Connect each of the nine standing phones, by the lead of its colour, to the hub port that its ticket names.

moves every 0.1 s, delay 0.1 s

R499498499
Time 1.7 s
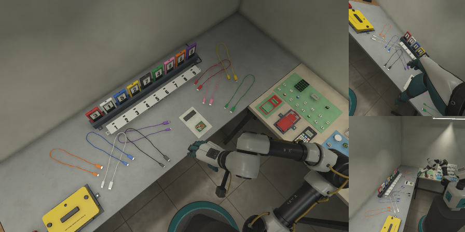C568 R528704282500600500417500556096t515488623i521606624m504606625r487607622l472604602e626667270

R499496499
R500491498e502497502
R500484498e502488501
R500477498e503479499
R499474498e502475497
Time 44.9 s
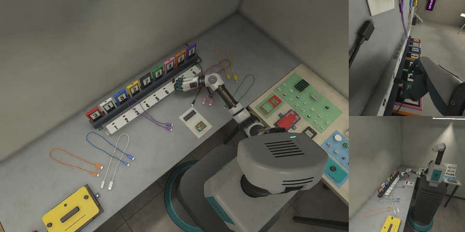C568 R506768408436548561426486434016t517525606i517569608m506544574r490541565l478540559e594742328

R485491470490493496500
R479491460484490492500i500501500
R477491460479489488500
R478493465476492485500
R481495472475495482500
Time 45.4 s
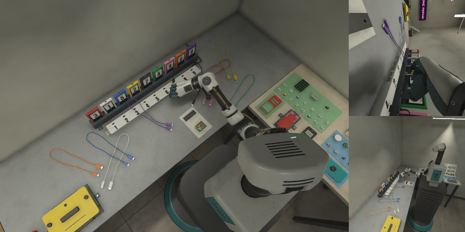C568 R497766391437569536434477428016t517525606i517569608m506544574r490540566l478539560e586744326

R484496477476497480500
R487496479477499479500
R490495479479501479500
R492495482483502482500
R495495487488502487500
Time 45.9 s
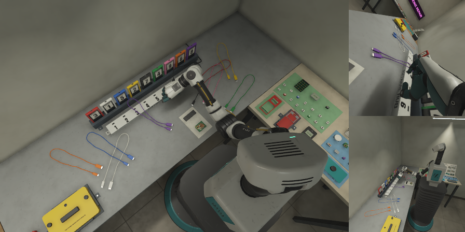C568 R491765378466594500427474437016t517525606i517570608m506544574r490540566l478539560e565739329

R497497492493501492500
R499498496
hold
R500498498500500500500
hold
B500501501
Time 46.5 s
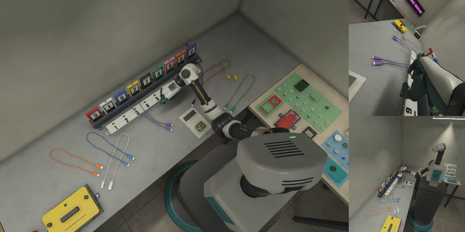C568 R491765375476597492423476441016t517525606i517570608m506544574r490540566l478539560e560737330

B500510510
B501525525
B501537538
R493498495 B501541542
B502535535
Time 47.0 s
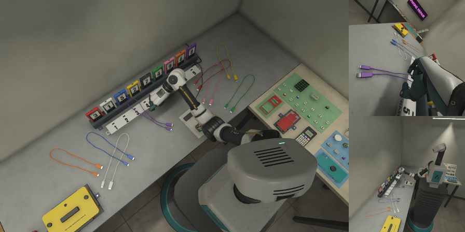C568 R472765362476597490429475434016t517525606i517570608m506544574r490540566l478539560e547737324

B501520520
B501511511
B503516518
B505529533
B506539542
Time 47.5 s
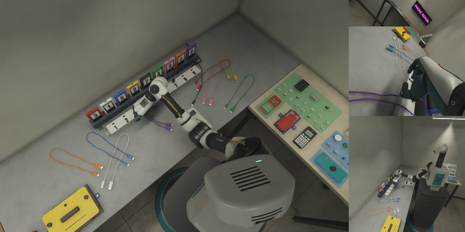C568 R455765350477596488435475429017t517525606i517570608m506544574r490540566l478539560e531737317

B507537538
B505526525
hold
hold
hold
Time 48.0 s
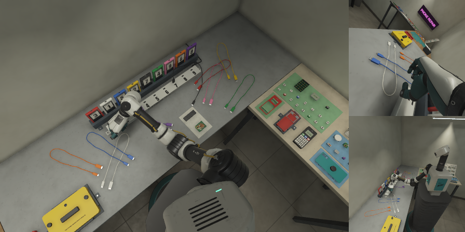C568 R430765329479597487442477422017t517525606i517570608m506544574r490540566l478539560e510737306

hold
hold
hold
hold
hold
